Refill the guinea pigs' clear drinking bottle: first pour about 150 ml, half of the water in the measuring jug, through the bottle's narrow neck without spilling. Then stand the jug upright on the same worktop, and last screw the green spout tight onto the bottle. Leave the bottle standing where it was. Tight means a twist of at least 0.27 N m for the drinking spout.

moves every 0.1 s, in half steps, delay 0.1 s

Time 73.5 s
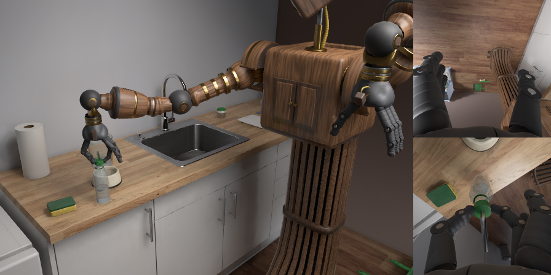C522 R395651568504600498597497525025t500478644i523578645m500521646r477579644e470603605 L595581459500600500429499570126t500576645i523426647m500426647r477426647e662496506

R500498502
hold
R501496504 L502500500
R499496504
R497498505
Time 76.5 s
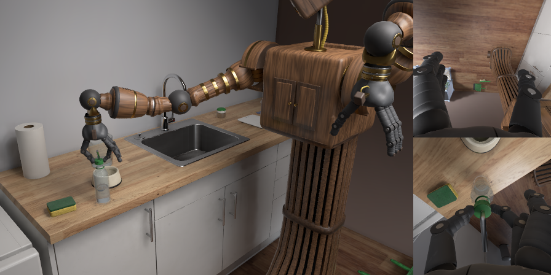C522 R395651569504600498597497525025t500478644i523578645m500521646r477579644e470603605 L594581459500600500429499570126t500576645i523426647m500426647r477426647e662496506

hold
hold
hold
R502500500
hold
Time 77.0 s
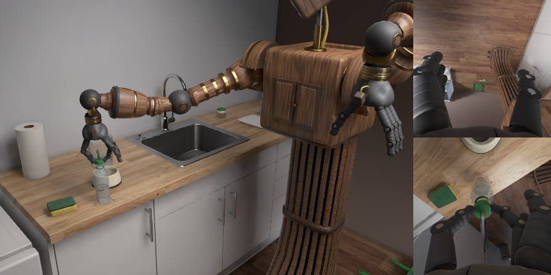C522 R395651569504600498597497525025t500478644i523578645m500521646r477579644e470604606 L594581459500600500429499570126t500576645i523426647m500426647r477426647e662496506

hold
hold
R500500500
hold
hold
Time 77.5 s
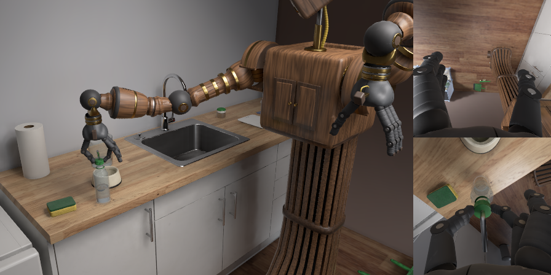C522 R395651569504600498597497525025t500478644i523578645m500521646r477579644e470604606 L594581460500600500429500570126t500576645i523426647m500426647r477426647e662496506

hold
R501500502
hold
L500500502
L498500500
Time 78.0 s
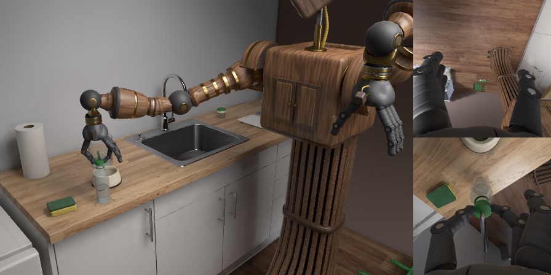C522 R395651569504600498597497525025t500478644i523578645m500521646r477579644e470604606 L595581460500600500429499570126t500576645i523426647m500426647r477426647e662496506

hold
hold
R502500500
hold
hold
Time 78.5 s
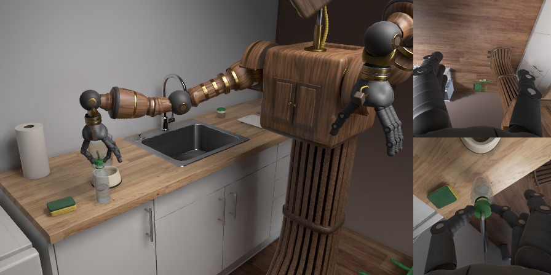C522 R395652570504600498597497525025t500478644i523578645m500521646r477579644e470604606 L594581460500600500429499570126t500576645i523426647m500426647r477426647e662496506

R500500498
L500500500
R500498498
hold
hold
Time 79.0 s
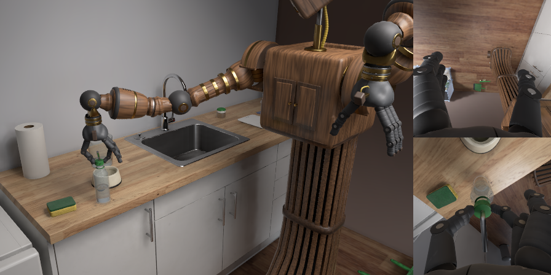C522 R395652569504600498597497525025t500478644i523578645m500521646r477579644e470604606 L594581460500600500429499570126t500576645i523426647m500426647r477426647e662496506

hold
hold
hold
L501498502
R500498498 L502498500
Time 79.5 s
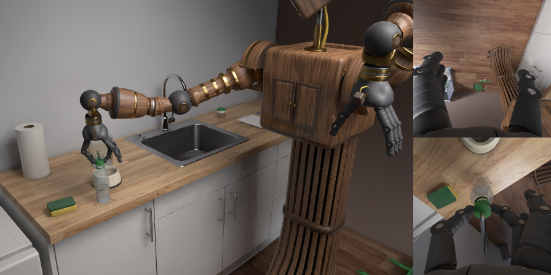C522 R395652570504600498597497525025t500478644i523578645m500521646r477579644e470604606 L594581460500600500429500570126t500576645i523426647m500426647r477426647e662496506

R500498498
R500502498
R500504498
R501504502
R501504502
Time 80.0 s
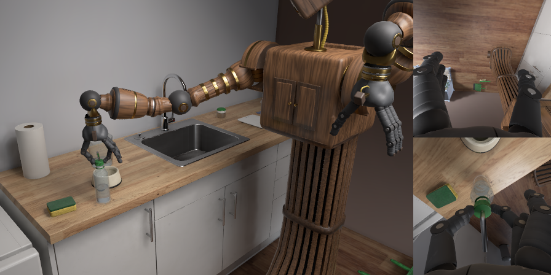C522 R395652569504600498597497525025t500478644i523578645m500521646r477579644e470604605 L594581460500600500429499570126t500576645i523426647m500426647r477426647e662496506

R501506502
R501506502 L500500500
R500504502
R500504500
L502498500
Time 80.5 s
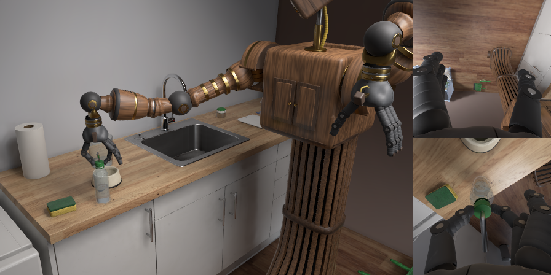C522 R395653569504600498597497525025t500478644i523578645m500521646r477579644e471604605 L594581459500600500429500570126t500576645i523426647m500426647r477426647e662496506

R501504502
R500506502500500498500
hold
R500504502
hold
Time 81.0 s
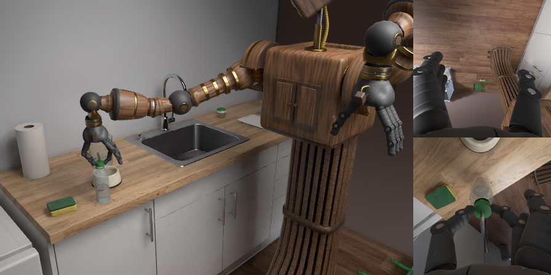C522 R395654569504600498597497525025t500478644i523578645m500521646r477579644e470604605 L594581459500600500429500570126t500576645i523426647m500426647r477426647e661496506

R502508500501500502500 L501500502
R502512500502500507500
R502516499504500507500
hold
R500518498502516500500
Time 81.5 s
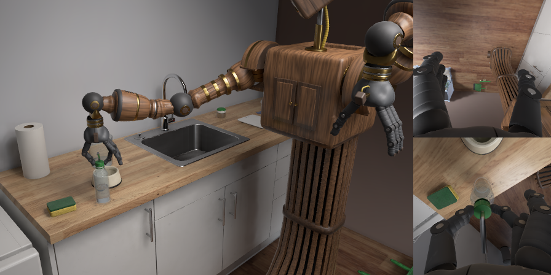C522 R395654569500600500597500525025t500478644i523578645m500521645r477579644e472607606 L595581460499600500429499570126t500576645i523426647m500426647r477426647e662496506

R500520498500544500500
R501522502500562498500
R501522502500568498500 L496498501
R500522498500570498500 L494498499
R500522498500570498500
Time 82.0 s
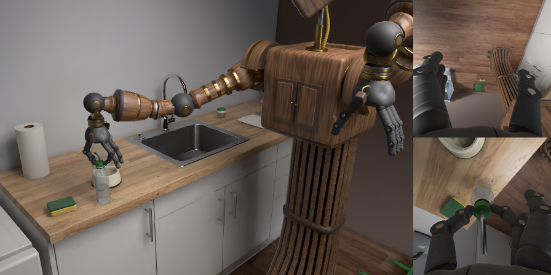C522 R396654570499600499598501478024t500478644i523578645m500520645r477579644e472607606 L595581460499600500429499570126t500576645i523426647m500426647r477426647e662496506

R500522498502568499500
R502524499502568499500 L496500499
R502524499500570498500
R500522500500570498500
R498524500500570498500
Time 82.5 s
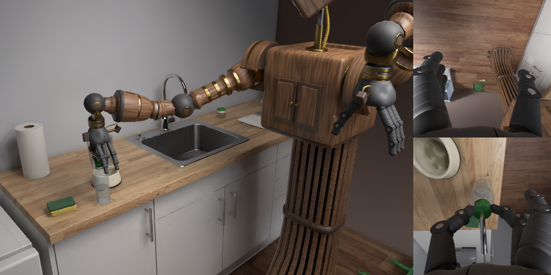C522 R396654569499600500565500424024t500478644i523578645m500520645r477579644e472608606 L595581460499600500429499570126t500576645i523426647m500426647r477426647e662496505

R500524500500570498500
R500524500500570498500 L492500498
R500524500501570496500
R498524500501570496500
R498524500500570498500
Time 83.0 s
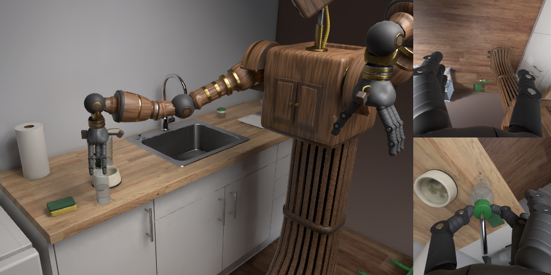C522 R396654569499600500505500400024t500478644i523578645m500520645r477579644e472608606 L595581460499600500429499570126t500576645i523426647m500426647r477426647e662496506

R498524500500570498500
R500524500500568498500
R498522500501568496500 L492500498
R496524501501570496500
R498524501502570499500
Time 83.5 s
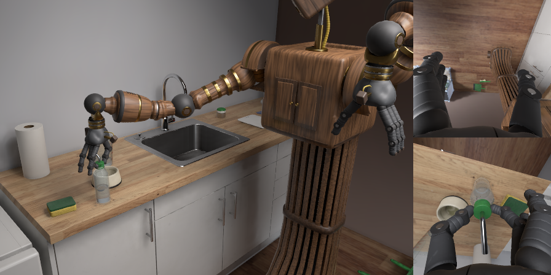C522 R396654568499600499444499417024t500478644i523578645m500520645r477579644e472607605 L595581460499600500429499570126t500576645i523426647m500426647r477426647e662496506

R500524502502570499500
R498524501500570498500
R497524503500570498500
R497524503501570496500 L492500500
R498524501501570496500
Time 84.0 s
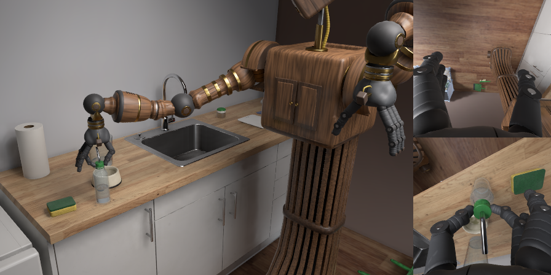C522 R396655568499600500405499469025t500478644i523578645m500521645r477579644e472607605 L595581460499600500429499570126t500576645i523426647m500426647r477426647e662496506

R498526501500570498500
R498524501500570498500
R499524506500570498500
R499524506500570498500 L493498502
R497524503501570496500 L494498501
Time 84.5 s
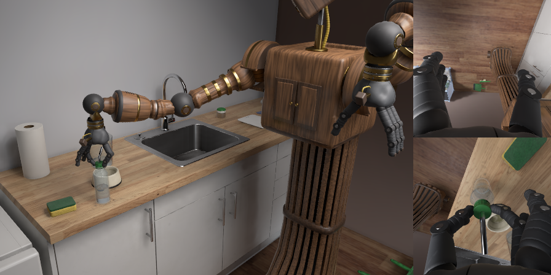C522 R395655568499600499406499534024t500478644i523578645m500521645r477579644e472607605 L595581460499600500429499570126t500576645i523426647m500426647r477426647e662496506

R498526500501568496500
R498524501500568498500
R499524504502570499500
R499524504501570496500
R499524504501570496500
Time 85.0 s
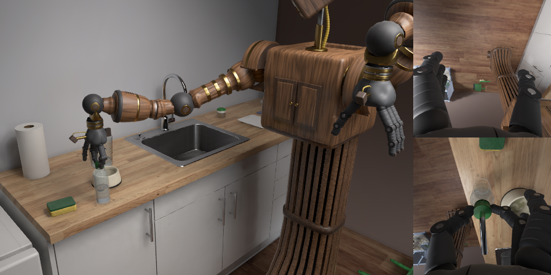C522 R395655568499600500445500584024t500478644i523578645m500521645r477579644e472606604 L595581460499600500429499570126t500576645i523426647m500426647r477426647e662496506

R499524504500554498500
R501524502500526498500
R503524503500508498500
R501524504
L492500498
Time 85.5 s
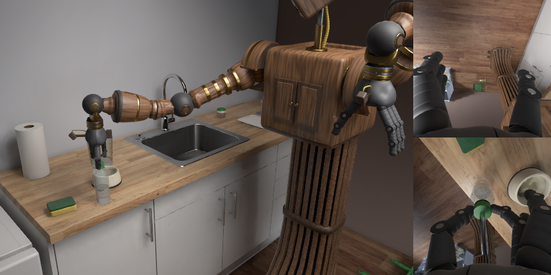C522 R395655568499600500473500596025t500478644i523578645m500521645r477579644e472606605 L596581460499600500429499570126t500576645i523426647m500426647r477426647e662496506

hold
hold
R501514504 L484504496503498505500t500491500i500509500m500509500r500509500
R501506504 L476506496506496510500t500488500i500512500m500512500r500512500
R498506501 L471512493510494517500t500489500i500511500m500511500r500511500
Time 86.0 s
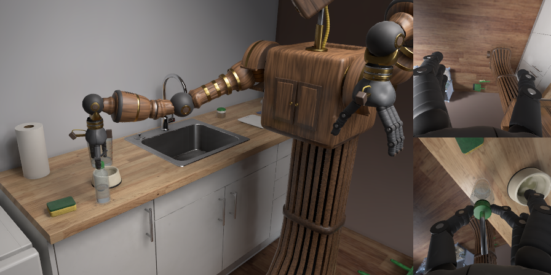C522 R395655569499600500473500596024t500478644i523578645m500520645r477579644e472607605 L594582459497600502428496569122t500571646i523431647m500431647r477431647e661497504

R499506498 L472516489514490526500t500491499i500511499m500511499r500511499
R502506499 L470520487520484536500t500493500i500511500m500511500r500511500
L466524486525480541500t500494500i500504500m500504500r500504500
L463524485528478544500t500494500i500504500m500504500r500504500
L458520486528476544500t500501500i500502500m500502500r500502500
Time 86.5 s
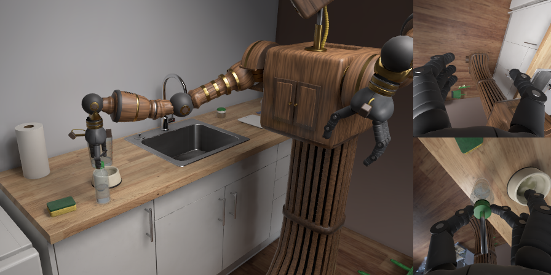C522 R395654568500600500473500596025t500478644i523578645m500520645r477579644e472606605 L584587457466592517426462555096t500559646i523445647m500445647r477445647e674513491

L460520486531476542500t500494501i500508500m500508500r500508500
L464518487531476541500t500497499i500501500m500501500r500501500
L466516488531474541500t500495500i500502500m500502500r500502500
L466514486534472539500t500498499i500498500m500498500r500498500
L469512484534472537500
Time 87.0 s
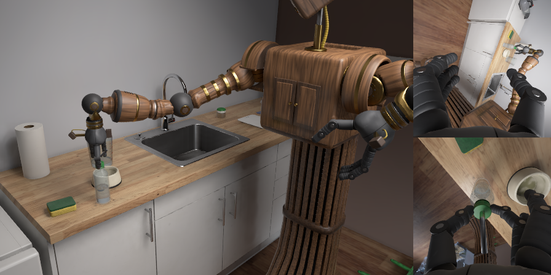C522 R395654568500600500473500596025t500478644i523578645m500520645r477579644e472606605 L573591453428564528440423521087t500554645i523450647m500450647r477450647e687541481

L469512484535474535500
L471512485537474534500
L475512484538472532500e519620498
R502502500 L477510484540472532500e514608501
R504498501500500502500 L481510483542474531500e508572508
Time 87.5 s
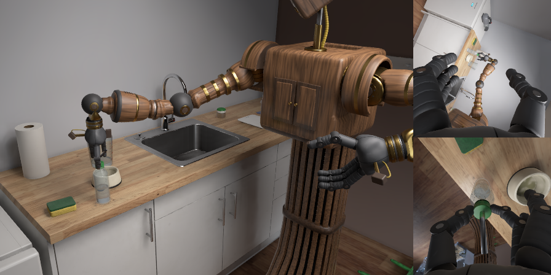C522 R394654569500600500474500596025t500478644i523578645m500520645r477579644e472605605 L565593448406527523468408477087t500553645i523449647m500449647r477449647e693570480

R504490499 L484514482543474527500
R503482495498498500500 L485514478543474527500
R507474487498494500500 L489516479543474527500
R516474483498492500500 L493518480545474525500
R522476478496488499500 L494520482546476523500
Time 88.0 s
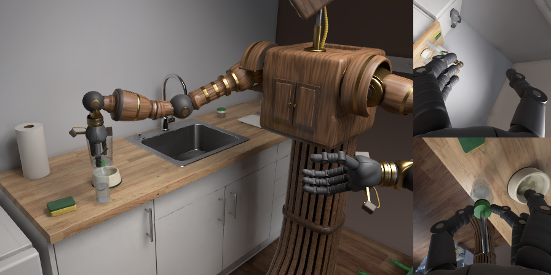C522 R396651567499600499471501596025t500478644i523578645m500521645r477579644e472608605 L561597442400495503502423437087t500553645i523449647m500449647r477449647e693594484

R525482475497488497500 L494520482548478524500
R525488473497488497500 L491524486548480522500
R527492472497490497500 L491528486549482520500
R528494470497492497500 L491530486551482520500
R528492468497494497500 L493532488551482520500
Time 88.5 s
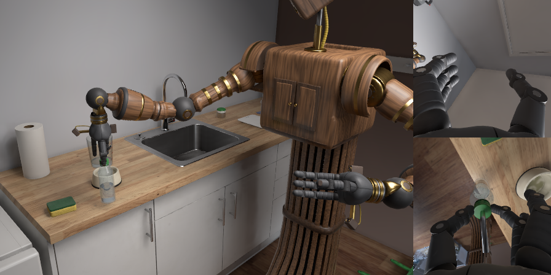C522 R403647559501600496461504592025t500478644i523578645m500521645r477579644e475611602 L559603437405479477530463412087t500553645i523449647m500449647r477449647e688619494

R528492468495494497500t500522491m500466483r500499501 L492534492551484519500
R528494468495496497500 L489538495553488517500
R528496470495500497500 L484540496553490517500
R528498470 L482540500553490517500
R528498470494502499500 L477540503553492517500
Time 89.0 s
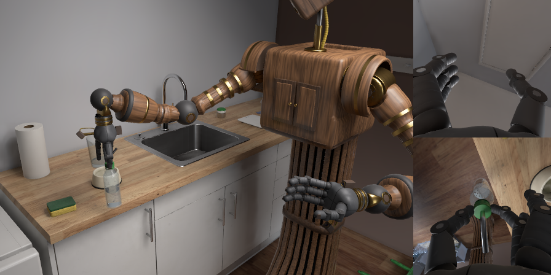C522 R411646550504600492458509590025t500478644i523578645m500521645r477578645e478614599 L555614434413481454543515411087t500553645i523449647m500449647r477449647e677638506

R528496470494502499500 L476542506553496517500
R530498470495502497500 L470544511556498516500
R530498468495504497500 L466542514556500514500
R530498470495506497500 L462540520554502513500
R529498472493504496500 L457540525554504513500
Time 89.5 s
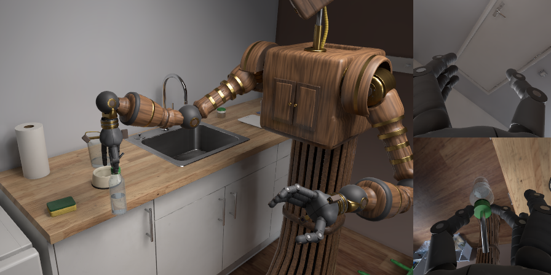C522 R419646541506599487461514591025t500478644i523578645m500521645r477578645e481617596 L547626437417495445540564434087t500553645i523449647m500449647r477449647e662651518

R527498472493504496500 L448540527556506514500
R527500472493504496500 L442538529556508514500
R527500472493504496500 L439534532554510513500
R529498472493502496500 L438534536555512511500
R531498473493502496500 L433530539555514509500
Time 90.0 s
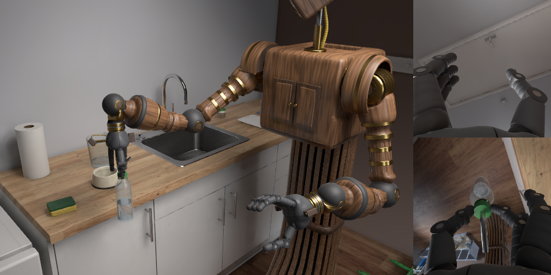C522 R426647532508598480465521591025t500478644i523578645m500521645r477578645e485620594 L531637445413512453526593475087t500553645i523449647m500449647r477449647e642658526

R534498471492500498500 L429528540554516507500
R532498471490498498500 L426526542554518507500
R530496470491498496500 L422524543554518505500
R531498473491496496500 L417522546553520503500
R533498473491494496500 L416522548553522501500
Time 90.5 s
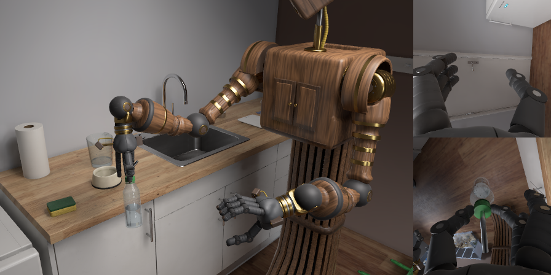C522 R435646524511596473465529589025t500478644i523578645m500521645r477578645e489624591 L510645457406525477520595522087t500553645i523449647m500449647r477449647e620657528

R533496475491492496500 L418520550552524496500
R533494475488490497500 L418518550551524494500
R533494475488488497500 L420518549552524490500
R532494477488486497500 L422520549550524487500
R530492478488484499500 L429520549549524483500
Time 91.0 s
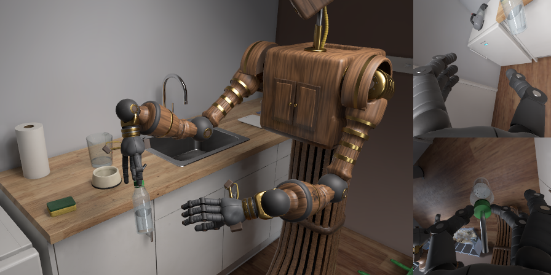C522 R444646517517592465458538582025t500478644i523578645m500521645r477578645e493627590 L487651472406533513534573560087t500553645i523449647m500449647r477449647e599649522

R529494480488484499500 L435522548548524479500
R527494484490486500500 L446522546545522476500
R520494486492488500500 L454522544541520475500
R514494491494490501500 L468518538536516478500
R509496496 L480512530527512480500
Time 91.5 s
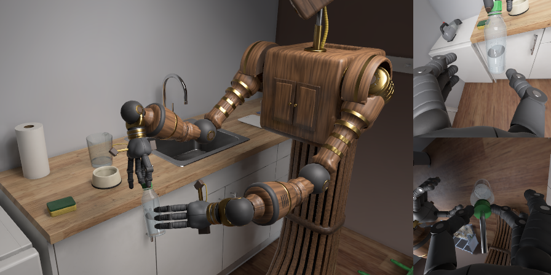C522 R450644512521589460448545572025t500478644i523578645m500521645r477578645e495628588 L471657486420537547559533573087t500553645i523449647m500449647r477449647e582635513

R504498499498498500500 L489508520518508484500
L495504511511506490500
L500502508
hold
R502496500
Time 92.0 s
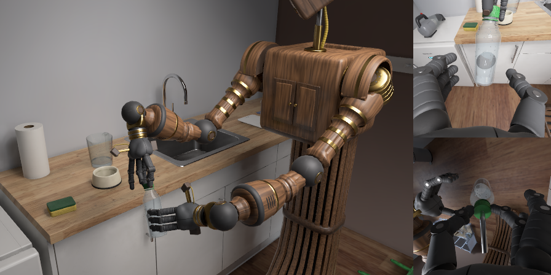C522 R451644512522589459447546571025t500478644i523578645m500521645r477578645e496628589 L469659490427539557566518573087t500553645i523449647m500449647r477449647e578630510

R500498498
hold
hold
hold
hold
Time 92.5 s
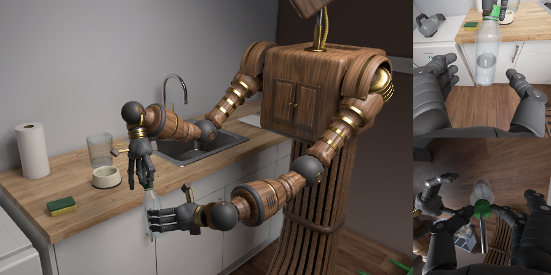C522 R451644511522589459446546571025t500478644i523578645m500521645r477578645e495628588 L469660489427539556566518573087t500553645i523449647m500449647r477449647e578630510

R501498504 L496502509t500494500i500505500m500505500r500505500
L489508518
L481514528t500495500i500505500m500505500r500505500
L473520535i500503500m500503500r500503500
L469522536
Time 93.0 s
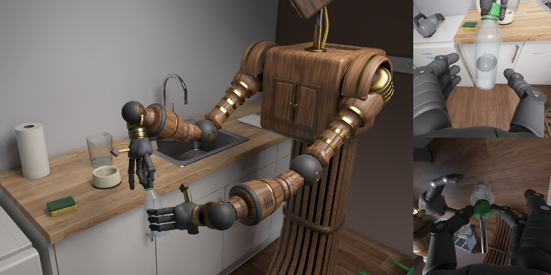C522 R451644511522589459447546571025t500478644i523578645m500521645r477578645e495628589 L465662494427539557566518573077t500548645i523453647m500453647r477453647e575629513

L469520536t500503500i500501500m500501500r500501500
L475514525t500497500i500503500m500503500r500503500
L484508517t500498500i500501500m500501500r500501500
L492504506t500495500i500502500m500502500r500502500
Lt500499500i500499500m500499500r500499500
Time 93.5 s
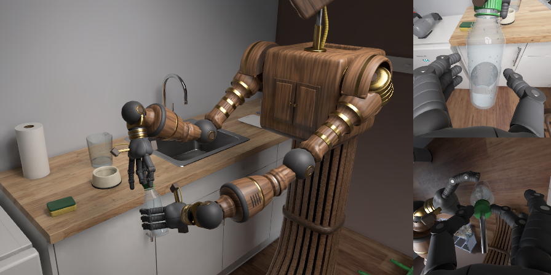C522 R451644511522589459447546571025t500478644i523578645m500521645r477578645e495628589 L459667501427539557566518573074t500547645i523456647m500456647r477456647e571625514

hold
L502500500
hold
hold
hold
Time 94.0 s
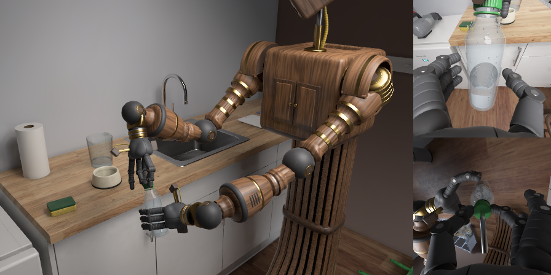C522 R451644511522589459447546571025t500478644i523578645m500521645r477578645e495628589 L459667501427539557566518573073t500546645i523455647m500455647r477455647e571625514

hold
hold
Lt500495500i500505500m500505500r500505500
hold
Li500505500m500505500r500505500
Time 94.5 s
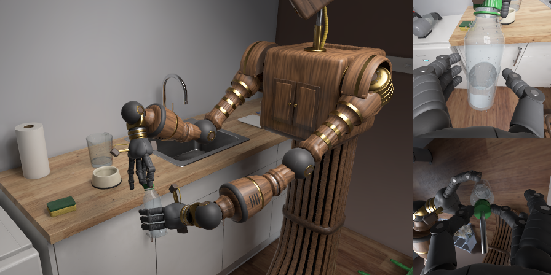C522 R451645511522589459447546571025t500478644i523578645m500521645r477578645e495628588 L459667501427539556566518573070t500545645i523457647m500457647r477457647e571625514

R502496500 L501496502t500495500i500505500m500505500r500505500
R500498502 L500498502t500495500i500505500m500505500r500505500
Lt500495500i500505500m500505500r500505500
Lt500495500i500505500m500505500r500505500
Lt500495500i500505500m500505500r500505500
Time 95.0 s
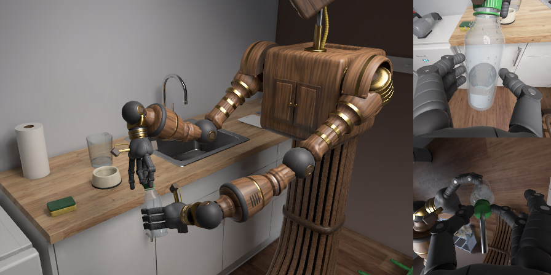C522 R451645511522589459447546571025t500478644i523578645m500521645r477578645e495628589 L459667501427539557566518573056t500538645i523464647m500464647r477464647e571625514

Lt500499500i500505500m500505500r500505500
R502496500 L502498500i500500499m500500499r500505500
Lt500494499i500502500m500502500r500502500
Lt500484497i500507499m500506499r500505499
Lt500476494i500512498m500511498r500509498
